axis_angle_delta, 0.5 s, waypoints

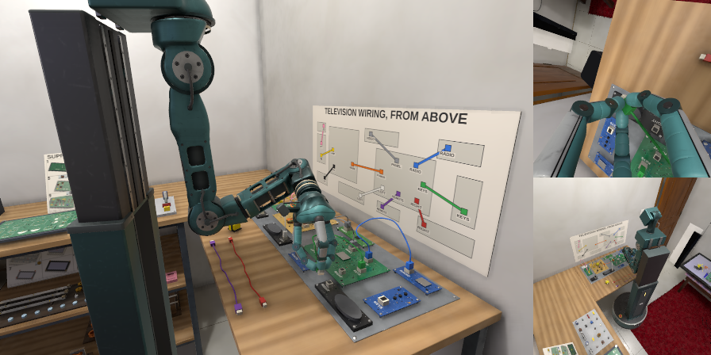R 363 -146 933, 0 -53 -85, -3 85 -53, 7, tips 0 -5 150, 13 8 151, -13 8 150. Base. Camera 201 -666 1294, 10 95 -28, 99 -12 -5

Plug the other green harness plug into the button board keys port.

position: 8.6 -1.0 1.7; rotation: 0.97 0.05 0.23 36.0; gripper: 1.4; thumb: 0.0 0.1 -0.1; index: -3.3 -1.8 -2.7; middle: 3.1 -1.8 -2.5
base: 0.0 0.0 0.0
